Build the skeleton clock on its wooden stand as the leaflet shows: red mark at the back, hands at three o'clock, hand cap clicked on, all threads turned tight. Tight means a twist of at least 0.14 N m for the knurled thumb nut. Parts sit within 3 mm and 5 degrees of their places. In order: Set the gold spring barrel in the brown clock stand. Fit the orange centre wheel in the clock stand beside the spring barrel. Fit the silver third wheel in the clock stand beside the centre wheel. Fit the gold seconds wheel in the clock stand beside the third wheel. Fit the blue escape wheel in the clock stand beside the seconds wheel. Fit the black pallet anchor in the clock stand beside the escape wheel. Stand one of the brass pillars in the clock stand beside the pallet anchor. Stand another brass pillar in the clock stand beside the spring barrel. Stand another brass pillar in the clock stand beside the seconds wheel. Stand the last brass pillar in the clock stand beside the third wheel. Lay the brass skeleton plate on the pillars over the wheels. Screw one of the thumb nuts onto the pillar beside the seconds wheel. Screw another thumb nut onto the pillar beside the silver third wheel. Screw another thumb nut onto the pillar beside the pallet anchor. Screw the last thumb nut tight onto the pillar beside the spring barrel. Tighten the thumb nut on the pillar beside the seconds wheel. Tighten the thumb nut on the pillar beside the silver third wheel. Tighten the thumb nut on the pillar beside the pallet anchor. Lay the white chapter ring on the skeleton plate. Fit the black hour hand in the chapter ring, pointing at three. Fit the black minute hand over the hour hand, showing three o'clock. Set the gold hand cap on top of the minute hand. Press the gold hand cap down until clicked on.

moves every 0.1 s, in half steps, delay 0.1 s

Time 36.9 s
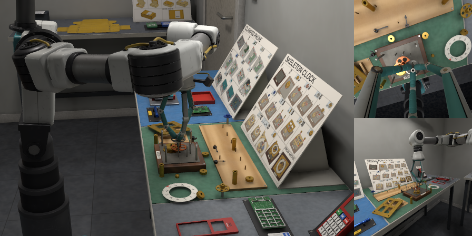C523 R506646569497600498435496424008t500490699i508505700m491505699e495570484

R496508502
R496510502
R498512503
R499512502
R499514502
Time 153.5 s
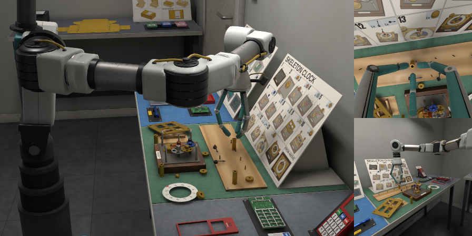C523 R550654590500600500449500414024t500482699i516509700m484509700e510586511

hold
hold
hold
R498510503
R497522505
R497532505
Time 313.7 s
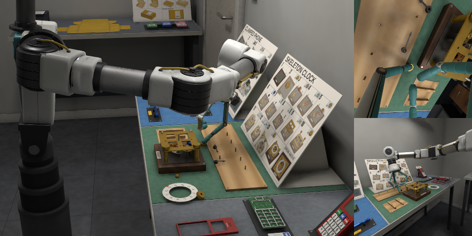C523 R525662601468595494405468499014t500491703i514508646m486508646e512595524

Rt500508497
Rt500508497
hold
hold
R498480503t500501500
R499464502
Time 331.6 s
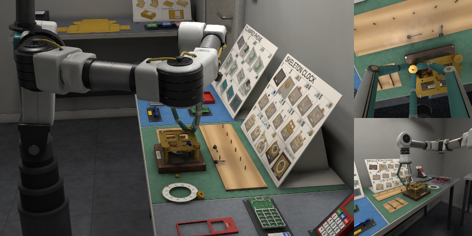C523 R515650592500600501426500432017t500485699i513508699m489507699e507583503

R499500502498658499500e499496494
R497500501500658500500
R497500501500658500500
R497498501500658500500
R498498499500658500500
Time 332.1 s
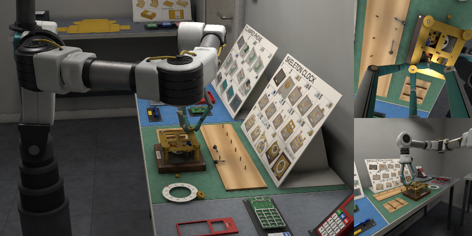C523 R516651592500600500404500529017t500484699i513507698m489507698e507582504

R498498499500658500500e498496496
R496500499499658502500
R496500499499650502500
R496500499499610502500t499508497i489495496m511492495
R496498499500566500500
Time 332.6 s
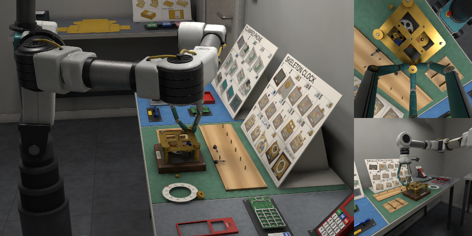C523 R516651592500600500476500597017t500484699i513508698m489507699e507582504

hold
Rt499507498i490493496m513492495
hold
hold
R494500501500480500500t499506499i492495497m510494496
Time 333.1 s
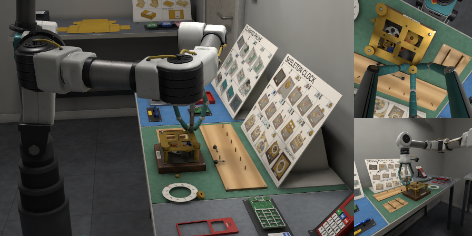C523 R516651592500600500496500600017t500485698i512508698m488507699e507582503

R494500501500454500500t500502500i497498499m504498499
R494498501500414500500t500499500i501500500m499500500
R497498501500380500500i502500500m499501500e498502499
R497498501500354500500t500498499i503500500m499502500
R496498502500342500500
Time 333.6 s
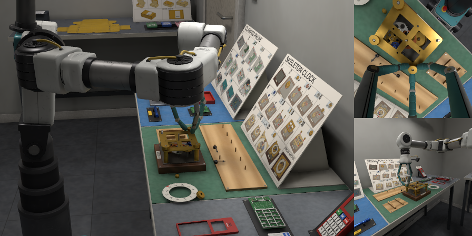C523 R516651592500600500453500588021t500483698i513509699m485507699e507582503

R496498502500338500500t500499500
R498498503500336500500t500501500
R499498502498336499500e499500497
R499498502498336499500t500501500m499501500
R497498501501336498500
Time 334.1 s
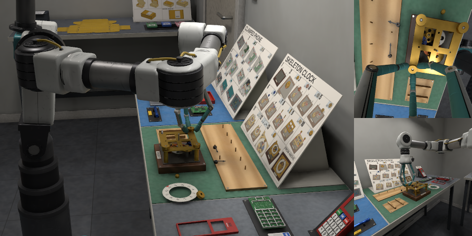C523 R516651592500600500400500501022t500483698i515510698m485509699e507583504

R496498502500336500500
R497498501500336500500m499500500
R497498501500336500500e498502496
R499498502500336500500
R499498502501336498500
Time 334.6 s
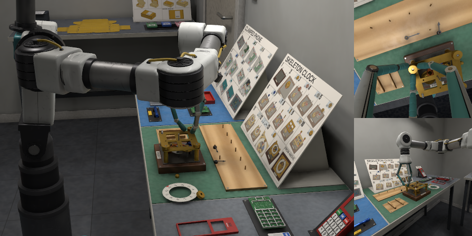C523 R515651592500600500453500412023t500483698i515510698m484509699e507583504

R497498501501336498500t500499500i501501500
R496498502500336500500
R497498501500336500500t500499501
R498498503500336500500t500499501i501500501m499501500e499500497
R499498502500336500500t500498501i502500501
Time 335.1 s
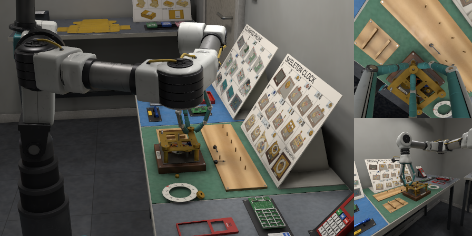C523 R515651592500600500556500417025t500482699i516510699m483509699e507584504

R499498502500336500500
R499496502500336500500
R498498503500336500500
R496498502500336500500e499502494
R497498501500336500500
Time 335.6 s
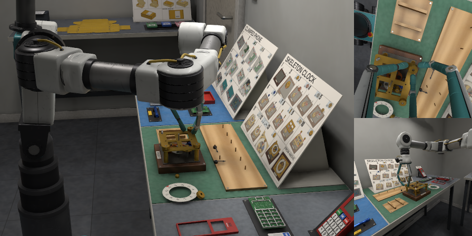C523 R516651592500600500599500511028t500480699i517510699m483510699e507584504

R497498501500336500500
R499498502500344500500
R499498502500384500500
hold
R497498501500470500500
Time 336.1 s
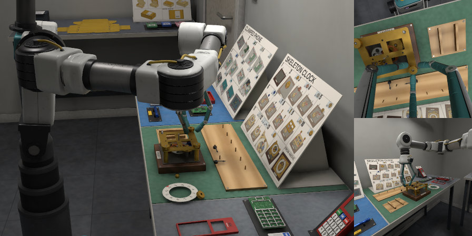C523 R516651592500600500546500589028t500480699i517510699m483510699e507585504

hold
hold
hold
hold
R498498503500504500500t500502500i498498500m502499500
R498498503500512500500t500505500i496497500m504498500
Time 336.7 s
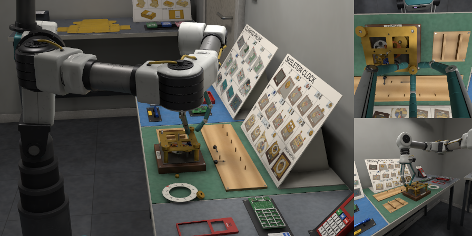C523 R515651591500600500539500592027t500480699i517510699m483510699e507585504

R498498503500530500500
R497498501500554500500t500505500i496498500m504498500e498494496
R497498501500590500500t500501500i499500500m500499500
R497498501500622500500t500504498i495497498m505496498
R498498503500644500500t500507497i490495496m509493496
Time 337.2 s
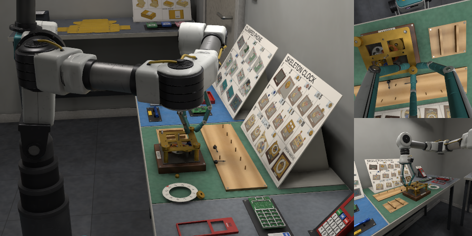C523 R515651592499600500566500575020t500484700i514507700m485509700e507584504

R499496502500656500500m510493496
R499496502500660500500i489497497
R497496501498662499500i489498497e498496496
R497496501498662499500
R497496501500662500500m508493497
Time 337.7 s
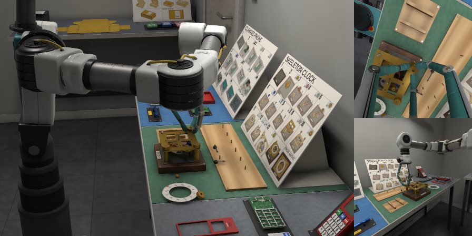C523 R516651592500600500598500482017t500486699i514506699m487509699e507584504

R497498501500662500500t500506498i487497495m509492496
R497498501500662500500t500508498i485497495m511491496e499498494
R497496501500662500500t500509497i484496494m512490495
R497496501500662500500
R496496499500662500500
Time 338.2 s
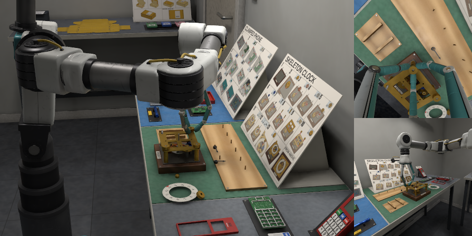C523 R516651592500600500531500405017t500486699i513507699m487508699e507584503

R494496501500662500500t500508498i486496496m510492496
R494496501500662500500t500509497i485495495m512491495e498496496
R496496502499662502500
R496496502499662502500
R496498502499662502500
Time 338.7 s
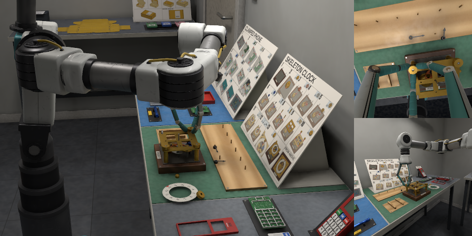C523 R516651591500600500431500427017t500485699i513507699m487508699e507583503

R496498502500662500500e498496499
R496496502500662500500
R496496502500662500500
R496496502500662500500
R496496502500662500500
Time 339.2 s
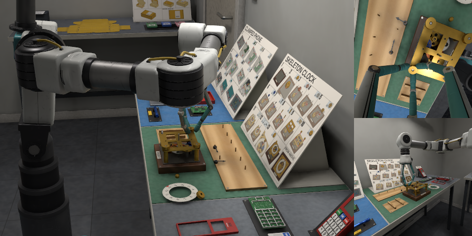C523 R516651591500600500403500526017t500485699i512507699m487508699e507583503

R496496502500662500500t500508498i488496496m510493496e498496499
R498496503500662500500t500507499i490497497m509494497
R498496503500656500500t500507498
R498496503500616500500
Rt500506498m508494497
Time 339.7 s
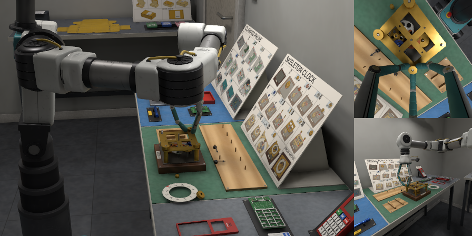C523 R516651591500600500475500597017t500485699i512507699m486508699e507582504

R498496503500530500500
hold
hold
hold
hold
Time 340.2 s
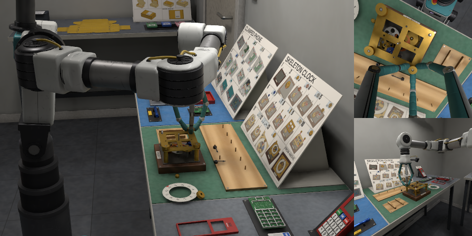C523 R516651592500600500495500600017t500485699i512507699m486508699e507582504

R497498501500480500500t500505499i493498498m507496498
R497498501500456500500t500502499i498499499m502499499
R497496501500416500500t500499500i501500500m499500500
R499496502500382500500t500499500i501500500m499501500e499500494
R499498502500356500500t500498500i502501500m499501500
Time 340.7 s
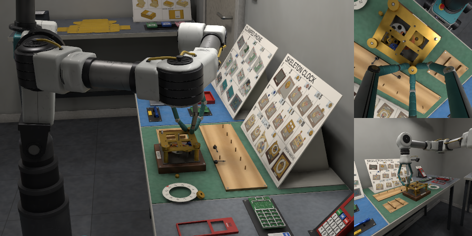C523 R515651592500600500461500592021t500483699i513508699m484508700e507582504

R499498502500344500500t500498500i502501500m498502500
R497498501500340500500t500497500i502501500
R496498502501338498500t500498500i502501500
R496498502501336498500i502501500e498500496
R497498501501336498500
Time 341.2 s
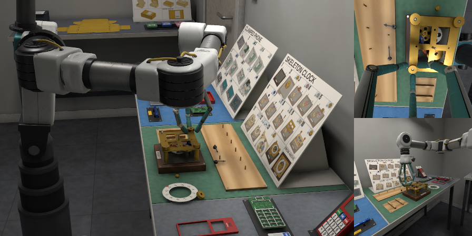C523 R515651592500600501401500512026t500480699i516509699m483510700e507583503

R497498501498336499500i501501500
R497498501498336499500
R499498502500336500500
R499498502500336500500
R499498502500336500500e497502493
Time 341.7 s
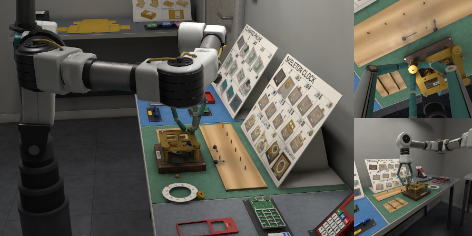C523 R516651592500600500443500418027t500480699i517510699m483510700e507584504

R497498501501336498500
R496498502501336498500
R496498502500336500500
R499498502500336500500
R499498502500336500500e499500494
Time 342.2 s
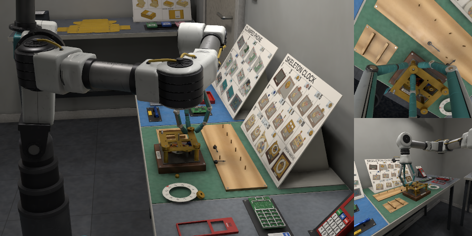C523 R515651592500600500547500412027t500480699i517510699m483510700e507584504

R499498502500336500500
R497498501500336500500
R499498502500336500500
R498498503500336500500
R498498503500336500500
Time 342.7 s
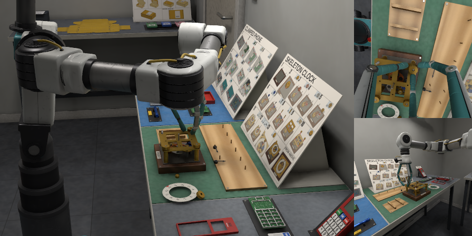C523 R516651592500600500600500500027t500480699i517510699m483510699e507584504

R497498501500336500500e498500496
R497498501500336500500
R497496501500344500500
R497496501500384500500
R499498502
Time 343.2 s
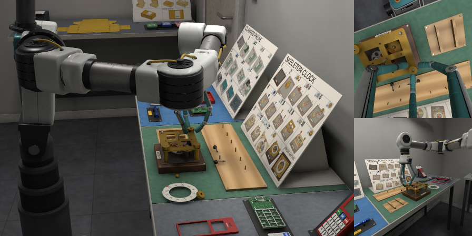C523 R515651592500600500551500586027t500480699i517510699m483510699e507584504

R499498502500470500500
hold
hold
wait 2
R496498502500504500500t500503500i498499500m503499500
R496498502500510500500t500505500i496497500m505498500
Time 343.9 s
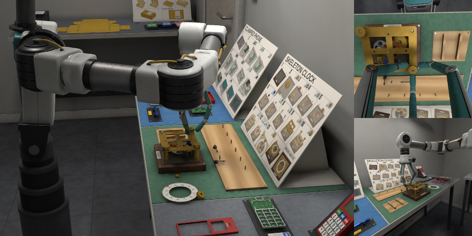C523 R516651592500600500539500592027t500480699i517510699m483510699e507585504

R496498502500530500500
R497498501500554500500t500505500i496497500m504497500
R497498501500590500500t500500499i496498500m500500499
R497498501500622500500t500504498i495498498m506496497e498496496
R499498502500644500500t500508497i490495496m511492495
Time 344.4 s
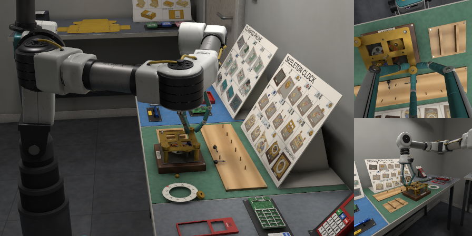C523 R515651592499600500566500575019t500484699i513507700m486509700e507585504

R499498502498656499500i491497496m511491496
R499498502500660500500i490497497
R497498501500662500500i490498497m509491497
R497496501500662500500e497498493
R497496501500662500500t500506499i490499497m509490497
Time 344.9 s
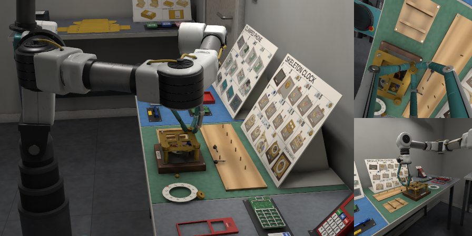C523 R516651592500600500598500482017t500486699i513506699m487510699e507584504

R497498501500662500500t500507498i488498496m509490496
R497498501500662500500t500508498i487497496m510489496
R496498499500662500500t500509497i486495495m512489494e498496496
R496498499500662500500t500510497i485495495m513489495
R494498501500662500500m513490495
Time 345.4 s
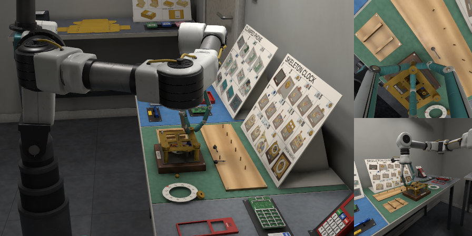C523 R516651592500600501531501405017t500486699i513507699m487508699e507584503

R494496501499662502500
R496498502499662502500
R496498502499662502500e499496497
R496496502500662500500
R494496501500662500500
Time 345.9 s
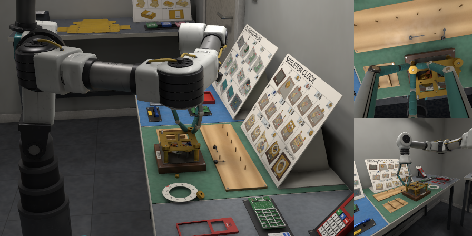C523 R516651591500600500431500427017t500486699i513507699m487508699e507583503

R494498501500662500500
R495498504500662500500
R495498504500662500500
R495496504499662502500i487494495m514492495e500496500
R496496502499662502500
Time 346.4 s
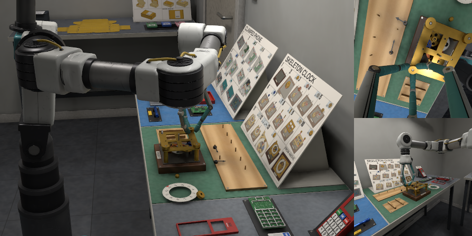C523 R516651591500600500403500526017t500485699i512507699m487507700e507583503

R498496503499662502500
R498496503500662500500
R498496503500654500500
R498496503500614500500t500509497i488496496m512492495
R498496503500568500500t500507498i490497497m509493496
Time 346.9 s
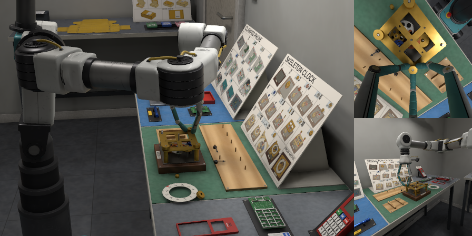C523 R516651591500600500475500597017t500485699i512507699m487508700e507583504

hold
hold
hold
hold
R496498502500482500500t500505498i493498497m507495497e497494493
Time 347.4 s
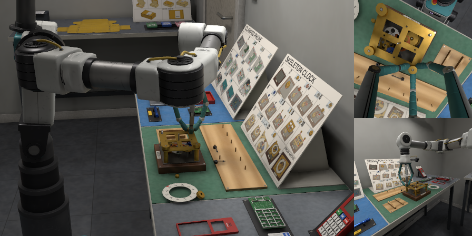C523 R516651592500600500495500600017t500485699i513507699m486508700e507583504

R496498502500458500500t500502499i498499499m502498499
R497496501500416500500t500499500i501500500m500501500
R499496502500382500500t500499500i502501500m500501500
R499498502500356500500t500498500i502501500m499502500
R499498502501344498500t500498500i502501500m498502500
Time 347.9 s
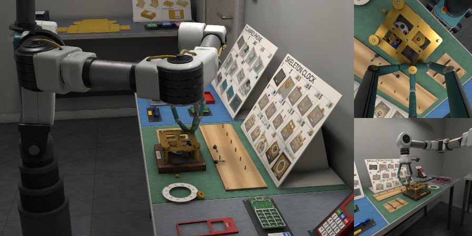C523 R516651592500600500453500588021t500483699i514508699m485508700e507582504

R497498501501338498500t500497500i503501500m497502500
R497498501501336498500t500498500i503501500e497502493
R497498501498336499500i502501500
R497498501498336499500
R496498502500336500500
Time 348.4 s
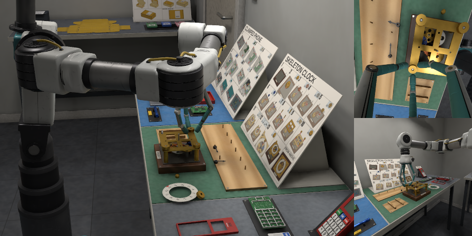C523 R516651592500600500400500501027t500480699i517509699m482510700e507583504

R497498501500336500500i500501500
R497498501500336500500e498502496
R499498502500336500500
R498498503501336498500
R498498503501336498500
